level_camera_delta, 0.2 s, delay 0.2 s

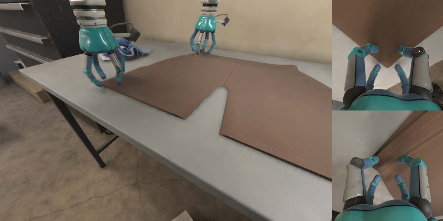R 162 150 618, -2 100 5, -54 3 -84, 54, tips 0 -34 123, 34 0 123, 0 34 123, -34 0 123. L -163 158 336, 0 100 0, 83 0 -55, 55, tips 0 34 123, 34 0 123, 0 -34 123, -34 0 123. Base. Head -29 40. Camera 978, 0 64 77, 100 0 0

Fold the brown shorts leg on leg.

R500503501500500500501t500500500i500500500m500500500r500500500 L499503501500500500501t500500500i500500500m500500500r500500500 B500500500 E501500
